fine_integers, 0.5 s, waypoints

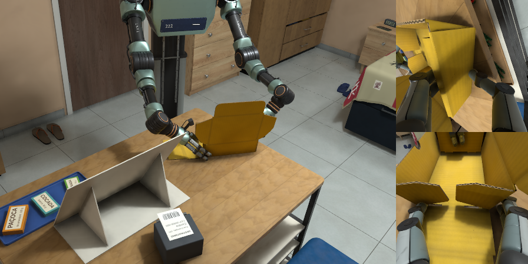R 628 -88 22, 2 79 -61, 100 -2 1, 126, tips 0 -77 144, 12 75 146, -12 75 146. L 631 141 29, 8 -65 -76, 17 76 -63, 26, tips 0 21 144, 12 -22 146, -12 -22 146. Base. Camera 1807 -626 955, -76 34 -56, 36 93 7
62827,-8777,2195,-16887,-16733,-8421,12610,0,-7661,14430,1152,7546,14604,-1151,7546,14570,63123,14147,2902,2059,28187,-10264,2592,0,2093,14412,1151,-2239,14605,-1151,-2179,14571,0,0,0

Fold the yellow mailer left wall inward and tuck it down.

62827,-8814,2136,-16915,-16730,-8383,12610,0,-7707,14364,1152,7604,14553,-1152,7537,14578,63027,13595,3436,1958,28620,-8871,2648,0,2145,14461,1152,-2093,14604,-1151,-2225,14643,-6,-6,-7
